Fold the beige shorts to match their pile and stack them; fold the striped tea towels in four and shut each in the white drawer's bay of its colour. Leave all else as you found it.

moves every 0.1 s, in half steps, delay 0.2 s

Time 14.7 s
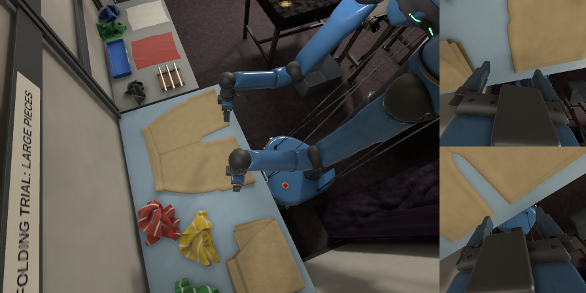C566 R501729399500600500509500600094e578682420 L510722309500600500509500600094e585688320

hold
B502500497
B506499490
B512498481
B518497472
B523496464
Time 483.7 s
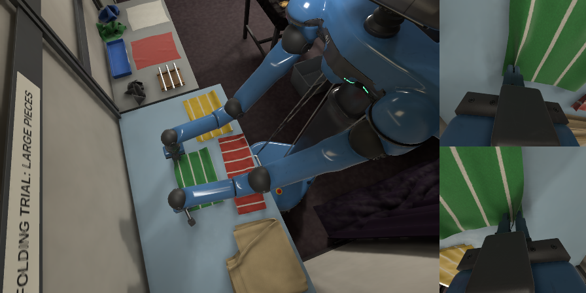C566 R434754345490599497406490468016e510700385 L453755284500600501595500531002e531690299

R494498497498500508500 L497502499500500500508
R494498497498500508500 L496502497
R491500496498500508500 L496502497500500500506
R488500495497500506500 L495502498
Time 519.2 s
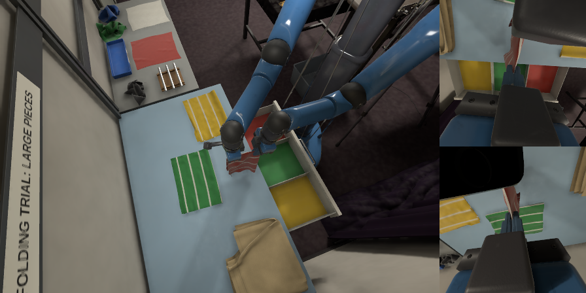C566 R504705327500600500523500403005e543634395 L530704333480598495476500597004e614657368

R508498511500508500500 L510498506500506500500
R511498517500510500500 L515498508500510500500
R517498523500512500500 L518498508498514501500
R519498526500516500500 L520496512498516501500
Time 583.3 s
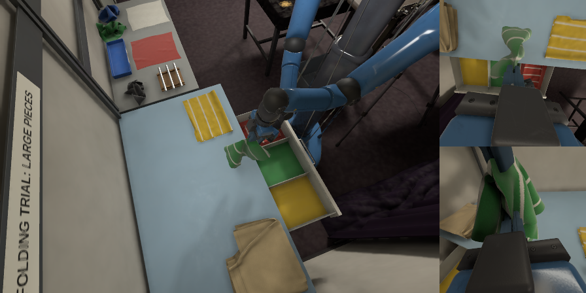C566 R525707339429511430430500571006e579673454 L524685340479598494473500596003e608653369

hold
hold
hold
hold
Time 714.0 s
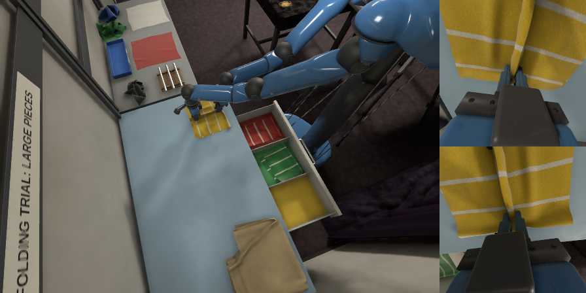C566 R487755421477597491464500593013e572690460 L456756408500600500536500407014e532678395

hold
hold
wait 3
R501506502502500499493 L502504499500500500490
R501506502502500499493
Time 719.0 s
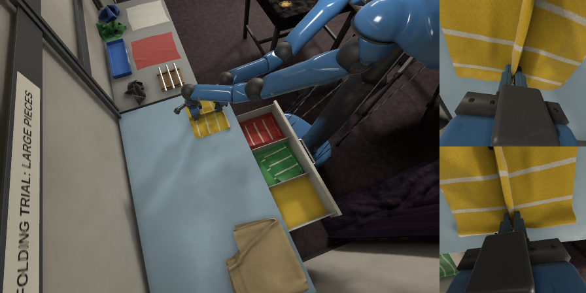C566 R487755421477597490464501593011e572690460 L455756409500600500536500407010e532679395

R502464499e499462498 L502462499e500462500
R502474499e500474500 L502474499e500474500
hold
hold
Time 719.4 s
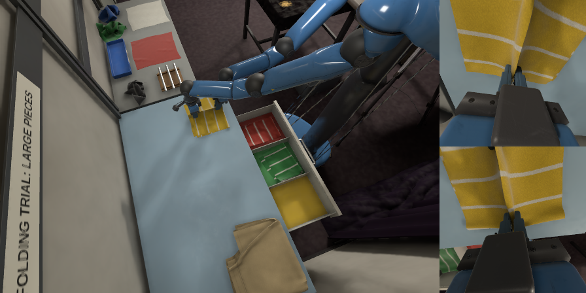C566 R486748421477597491464501593011e572683460 L455748409500600500536500407010e532671395

hold
hold
hold
R501494502 L502494499
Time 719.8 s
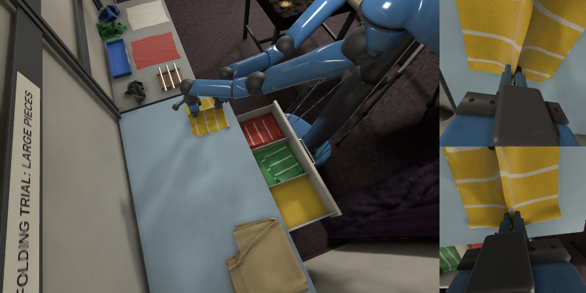C566 R486747421477597490464501593011e572681460 L455748408500600500536500407010e532670395

R501484502e500484500 L500484500e500484500
R500470500e499466498 L500468500e498464501
R500458500e499456498 L500456500e498456501
R502456499e500458500 L503456501e500458500
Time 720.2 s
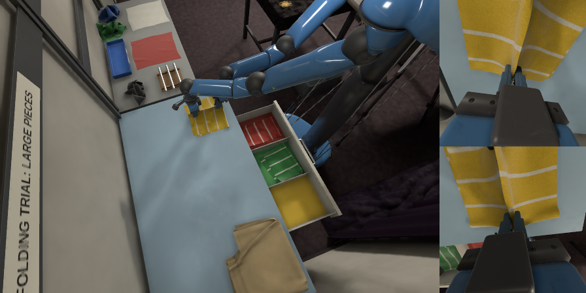C566 R487745421477597491464501593011e572680460 L455746408500600500536500407010e532669395

R503464501e500462500 L503464501e498460501
R502478499e499476498 L502478499e498474501
Re499492498 Le500492500
hold
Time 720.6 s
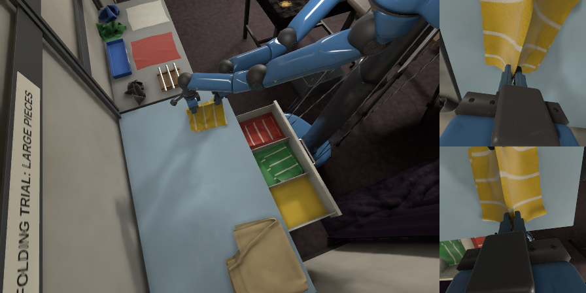C566 R487736421477597490464501593011e572671460 L455737408500600500536500407010e532660395

hold
hold
R501498502
hold
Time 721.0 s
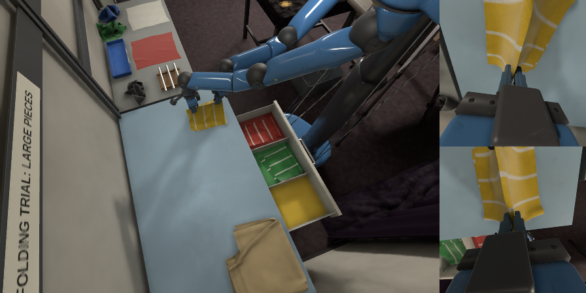C566 R486735421477597491464501593011e572670460 L455736408500600500536500407010e532659395

hold
hold
hold
R500492500 L500492500
R500478500e499480498 L500478500e498480501
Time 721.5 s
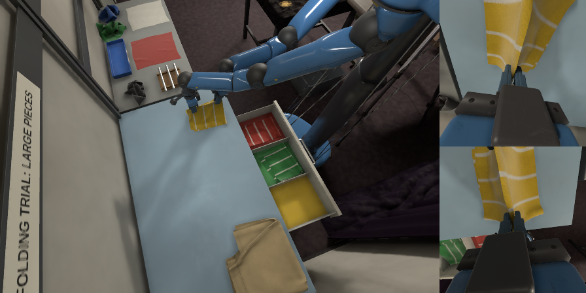C566 R487735421477597490464501593011e572670460 L455736408500600500536500407010e532659395

R502462499e499462498 L501462502e498460501
R502450499e499456498 L503450501e500456500
R503448501e500458500 L504448500e502462499
R501450502e500458500 L502452499e500458500
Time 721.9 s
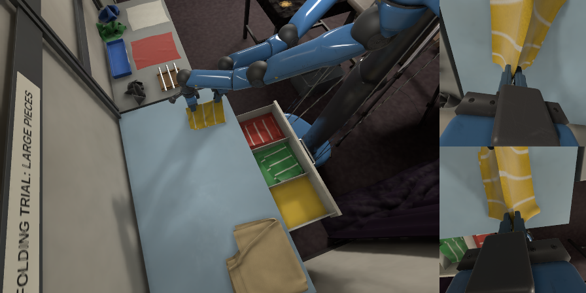C566 R486730421477597490464501593011e572666460 L455731408500600500536500407010e532655395

R500458500e499458498 L500456500e498456501
R500460500e499458498 L498458501e498456501
R500466500e499458498 L500466500e496454500
R500480500e497468499 L500482500e496464500
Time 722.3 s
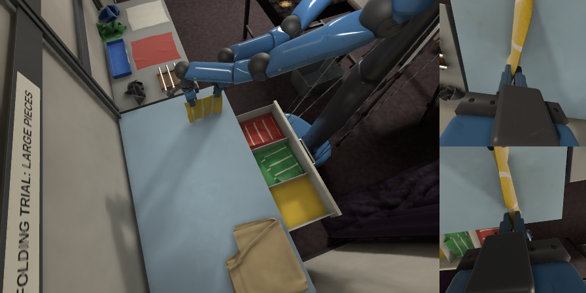C566 R487719421477597491464501593011e572654460 L456719408500600500536500407010e533643395

L502494499
hold
hold
hold
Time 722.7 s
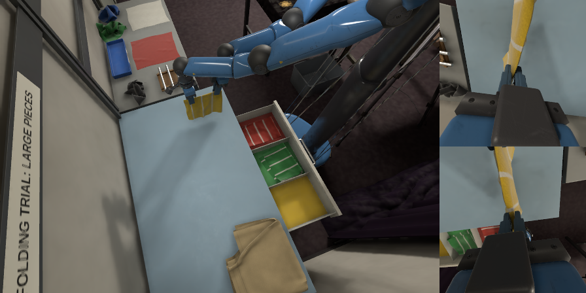C566 R487715421477597491464501593011e572650460 L456716408500600500536500407010e532638395

hold
hold
hold
hold
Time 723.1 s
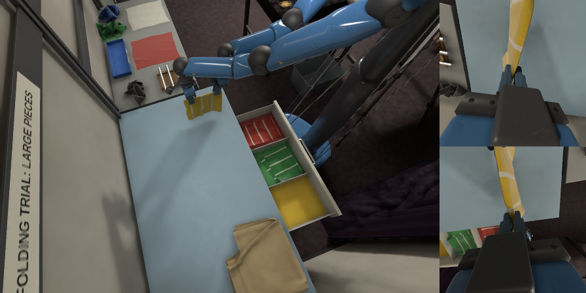C566 R486715421477597490464501593011e572650460 L455716408500600500536500407010e532639395

hold
hold
hold
hold
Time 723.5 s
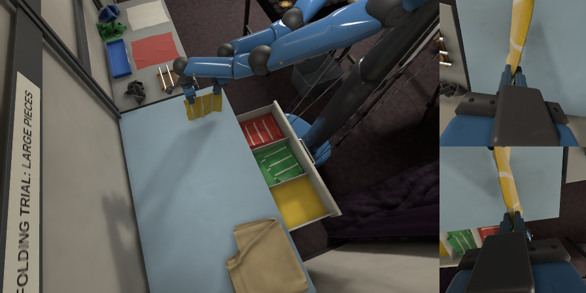C566 R486715421477597490464501593011e572650460 L455716408500600500536500407010e532639395

hold
hold
hold
hold
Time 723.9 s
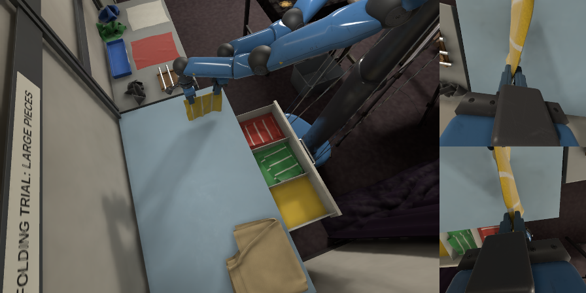C566 R486715421477597490464501593011e572650460 L455716408500600500536500407010e532639395

hold
hold
hold
hold
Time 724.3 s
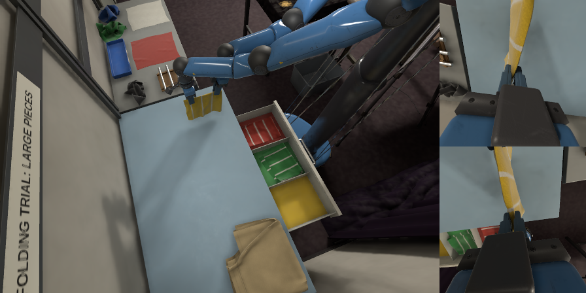C566 R486715421477597490464501593011e572650460 L455716408500600500536500407010e532639395

hold
hold
hold
hold
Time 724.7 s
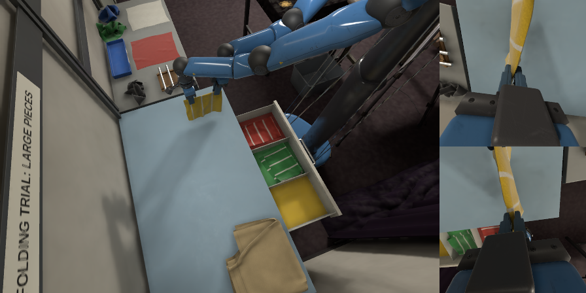C566 R486715421477597490464501593011e572650460 L455716408500600500536500407010e532639395

hold
hold
hold
hold
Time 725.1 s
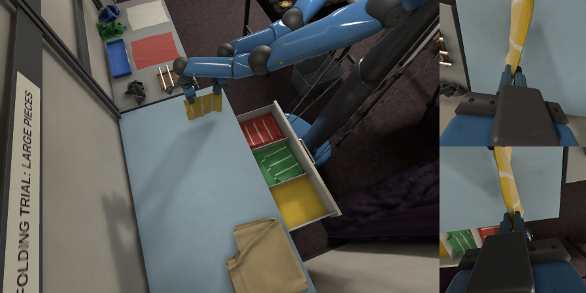C566 R486715421477597490464501593011e572650460 L455716408500600500536500407010e532639395

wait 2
R504500503500498500500 L503500501500498500500
R506500506 L506500503500496500500
R510500510500494500500 L514500504500494500500
R515498515500490500500 L519498506500492500500
R519500519500488500500 L525498509500490500500
R522500524500488500500 L529500512499486498500
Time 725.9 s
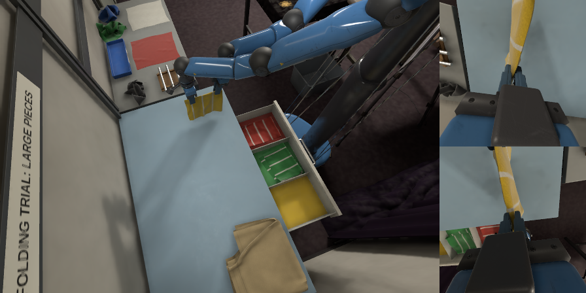C566 R487715422477597490462501592011e573652461 L457716409500600500539500408010e534641395

R526500527500486500500 L533502511499484498500
R528500530500482500500 L536500512500484500500
R527500533500482500500 L540500515500482500500
R529500532502482499500 L543500516500480500500
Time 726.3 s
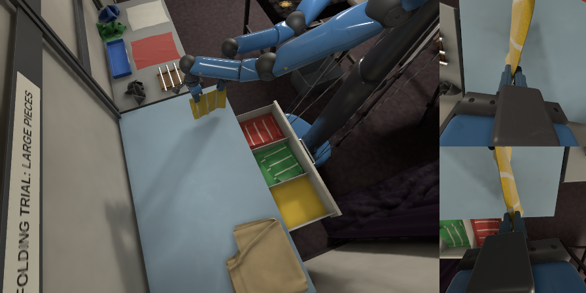C566 R492715427478597488453501588010e579657466 L463716411500600499548499412010e541648395

R530502534502480499500 L543502516500480500500
R530502534500480500500 L543502516500480500500
R530500534500480500500 L544500515499480498500
R529500532500480500500 L545500516499482498500
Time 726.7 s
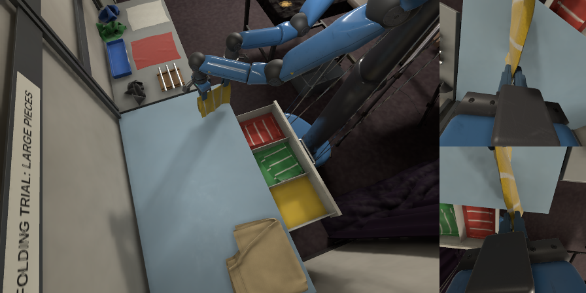C566 R498716435480597485440500580010e585662471 L472717415499600500560500420010e550656395

R529502532500480500500 L544502517500482500500
R527502533500482500500 L545502516500480500500
R529500532499482498500 L545500516502480499500
R526500531502480499500 L544500517502480499500
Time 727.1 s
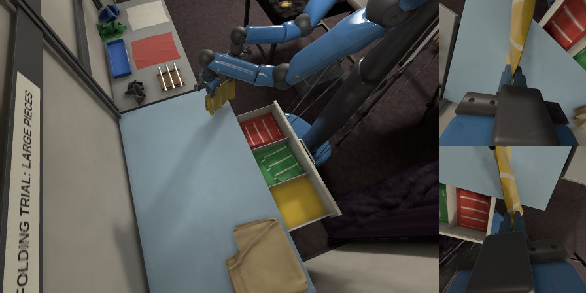C566 R505716442483597482428500570010e591666476 L482717418500600499571500430010e558662396

R526502531502480499500 L544502517499482498500
R525500530500482500500 L544502517499482498500
R524500528500482500500 L541500517500482500500
R523500526500484500500 L538500516500484500500
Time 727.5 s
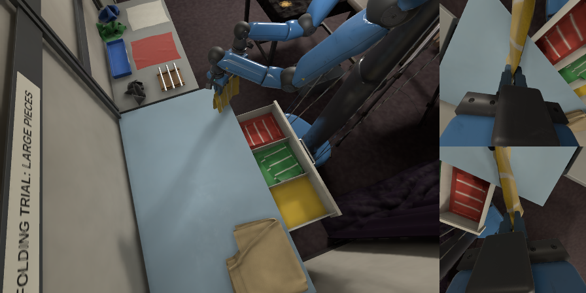C566 R511716450486597480419500558010e596669479 L491717422500600499581500442010e566666395

R521502523500486500500 L534500513500486500500
R518502520500488500500 L530500513500488500500
R513500516500490500500 L526502511499490498500
R509500513502492499500 L520500507502492499500
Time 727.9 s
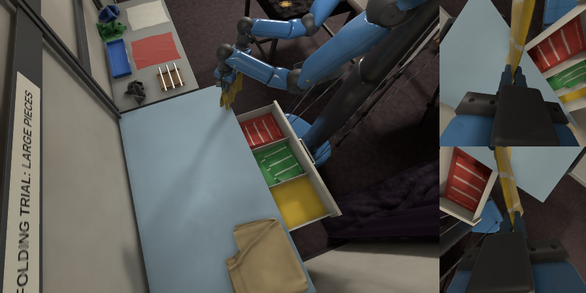C566 R516716456488597478412500548010e600670482 L500717426500600499588500452010e573668395

R507500508502494499500 L514500504502494499500
R505500504500496500500 L506500503500496500500
L504500503
hold
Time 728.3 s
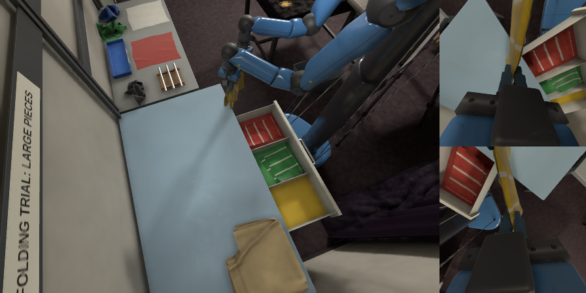C566 R518716458490597478409500542010e602671483 L504717428500600500591500458010e576670395

hold
hold
hold
hold
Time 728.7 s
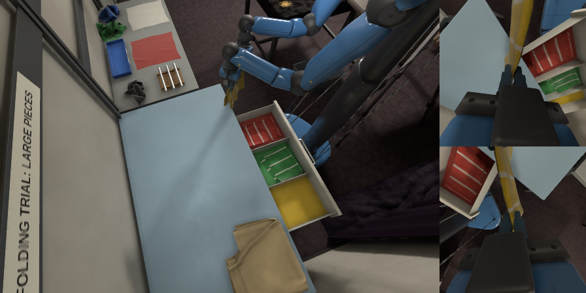C566 R518716459490597477409500541010e602671483 L505717428500600500591500459010e576670395

hold
hold
hold
hold
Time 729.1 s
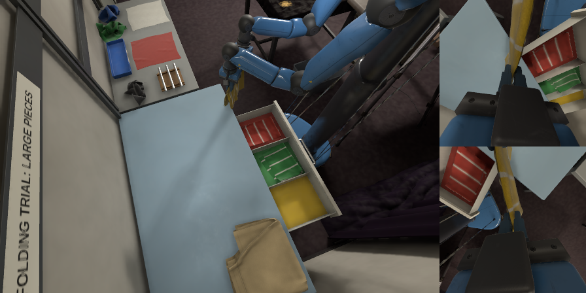C566 R518716459490597477409500541010e602671483 L505718428500600500591500459010e576670395

B495503507
B485509520
B474515533
R508494489 B465520543
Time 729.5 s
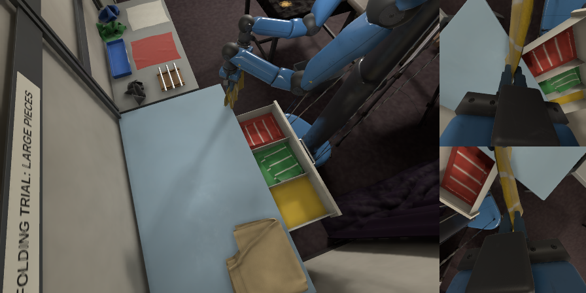C566 R518717456491597477408501540010e603671480 L506718426500600499592499460010e580670391

B460522550
B459523552
B461521549
B468518541
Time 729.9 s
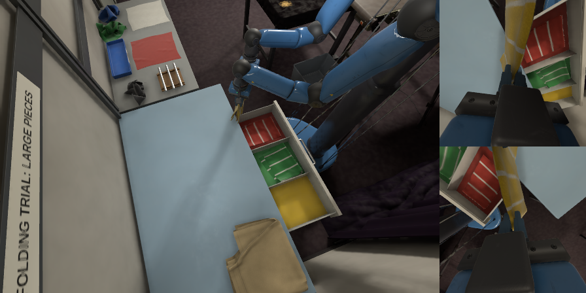C566 R528717431493597476404501529010e608671467 L519718399500600500596499471006e594670376

B478512530
L493502508499500498490 B489506516
B497506511
B501514521
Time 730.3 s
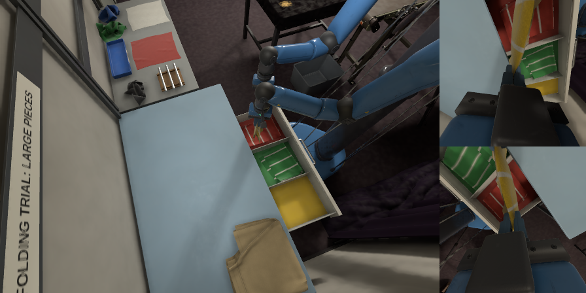C566 R542716406496597476401500516010e616671452 L537717373500600500599500484006e614670360

B500525537
B499532547
B499531545
B499523534
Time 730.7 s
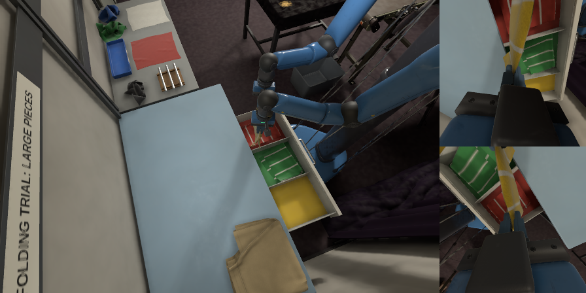C566 R542717394498597474400501509010e614671443 L539717361501600499600499491006e618670351

B499511516
hold
B500499500
B501500502
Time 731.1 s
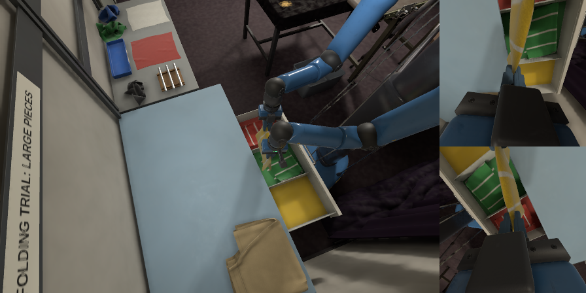C566 R547716367500597477400500499010e612671427 L547718334500600502600500501006e626670336

B501502505
B500505507
B500507508
B500507508
